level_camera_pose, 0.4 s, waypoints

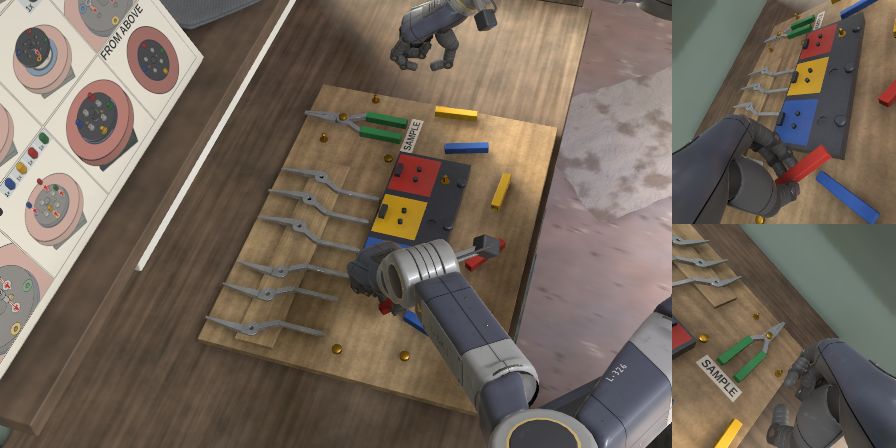R 97 994 1147, 0 100 0, -100 0 6, 9, tips 17 29 107, 18 64 108, 7 43 74, -10 40 66, -21 39 60. L 27 1026 710, 0 100 0, 40 0 -92, 9, tips 15 -33 124, 24 -58 125, 7 -57 125, -10 -42 56, -22 -42 51. Base. Camera 1094, -4 77 64, 100 5 0
R524748537500600500400500506009t500500500i500500500m500500500r500500500l500500500 L507757427500600500540500408009t500500500i500500500m500500500r500500500l500500500 B500500500

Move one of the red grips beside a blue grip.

Rt500499499l500500499 L499759425500600500494500400000t502485495i499507498m499508496l501500500
